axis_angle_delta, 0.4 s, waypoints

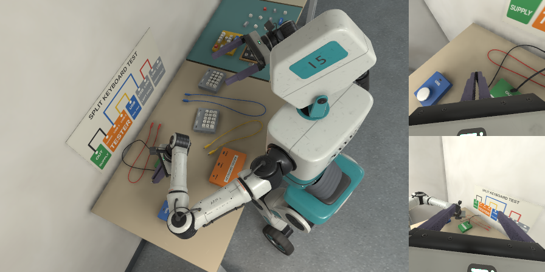R 397 79 1204, 41 89 -20, 91 -42 -5, 128. L 426 496 856, 22 57 -79, 93 -36 0, 9. Base. Camera -163 544 2017, 43 -25 -87, -69 -71 -14

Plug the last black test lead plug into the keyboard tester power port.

right position: 0.0 0.0 0.0
left position: -1.2 -9.0 6.8; rotation: -0.81 0.36 -0.47 27.9; gripper: 0.0
base: 0.0 0.0 0.0
